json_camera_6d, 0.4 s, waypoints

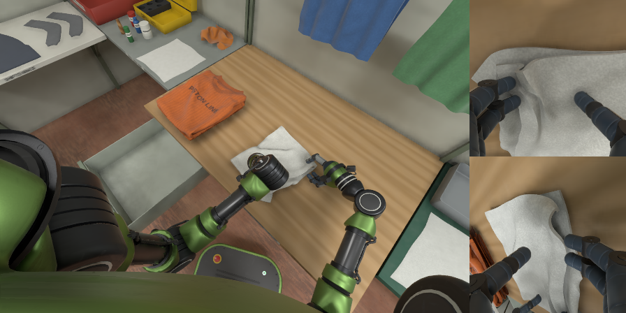R 286 46 781, -31 -11 94, 29 94 21, 37, tips 0 -28 146, 12 27 147, -12 26 146. L 95 85 792, 13 44 89, -42 -79 45, 63, tips 0 39 145, 12 -43 146, -12 -38 147. Base. Head 15 60. Camera 1557, 0 -50 -87
{"right": {"position": [0.286, 0.046, 0.781], "rotation": [0.907, -0.335, 0.255, 0.288, 0.935, 0.205], "gripper": 0.037, "thumb": [0.000, -0.028, 0.146], "index": [0.012, 0.027, 0.147], "middle": [-0.012, 0.026, 0.146]}, "left": {"position": [0.095, 0.085, 0.792], "rotation": [-0.898, 0.432, -0.085, -0.421, -0.788, 0.449], "gripper": 0.063, "thumb": [0.000, 0.039, 0.145], "index": [0.012, -0.043, 0.146], "middle": [-0.012, -0.038, 0.147]}, "base": [0.000, 0.000, 0.000], "head": [0.262, 1.049]}

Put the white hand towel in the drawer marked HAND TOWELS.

{"right": {"position": [0.302, 0.047, 0.712], "rotation": [0.906, -0.338, 0.254, 0.347, 0.938, 0.010], "gripper": 0.037, "thumb": [0.000, -0.028, 0.146], "index": [0.012, 0.027, 0.147], "middle": [-0.012, 0.026, 0.146]}, "left": {"position": [0.081, 0.060, 0.722], "rotation": [-0.880, 0.475, 0.008, -0.421, -0.788, 0.449], "gripper": 0.061, "thumb": [0.000, 0.040, 0.145], "index": [0.012, -0.039, 0.146], "middle": [-0.012, -0.039, 0.147]}, "base": [0.000, 0.000, 0.000], "head": [0.261, 1.049]}
